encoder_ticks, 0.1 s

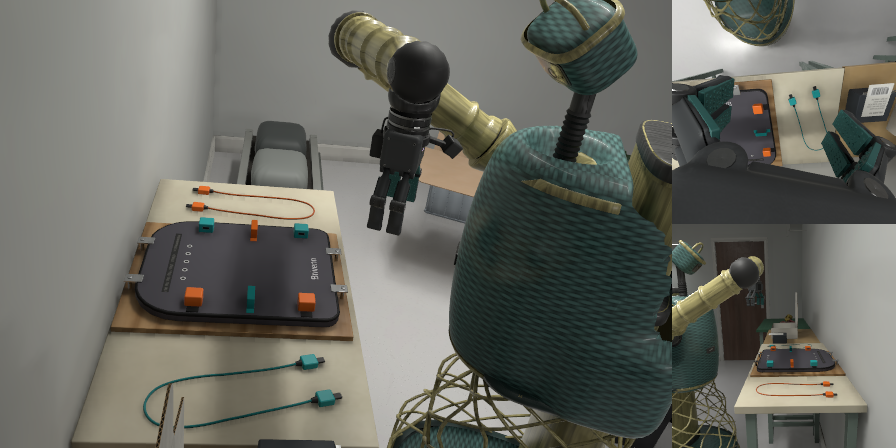R joints 119 -7 110 104 122 97 -62, 314 309 301, 0 0 -100, 0 100 0, 112. Torso joints 473. Camera 196 1228 781, 19 -85 -49, -95 -28 12
3399,1968,3298,3236,3433,3147,1347,112,473

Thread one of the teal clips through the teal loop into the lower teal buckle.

3362,1953,3327,3235,3406,3184,1370,112,473
